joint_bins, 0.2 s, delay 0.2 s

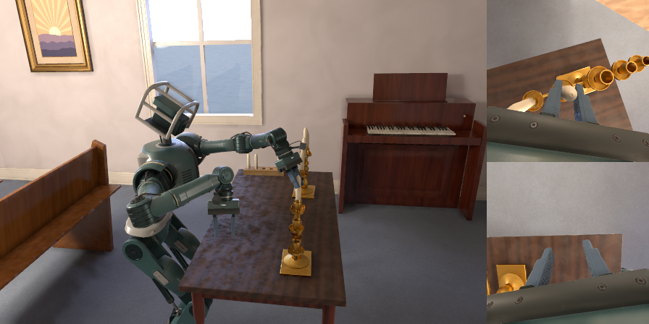R joints 115 76 -99 121 -92 110 121, 367 -390 232, 5 -30 -95, -98 -19 1, 47. L joints 100 -11 -68 43 -110 83 23, 614 -121 319, 44 -25 -86, -50 -87 0, 19. Torso joints 302. Base. Camera 661 -1538 930, -18 92 -34, 98 18 -3

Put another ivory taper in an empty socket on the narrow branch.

128 128 128 128 128 128 128 109 128 128 128 128 128 128 128 82 128 128 128 128
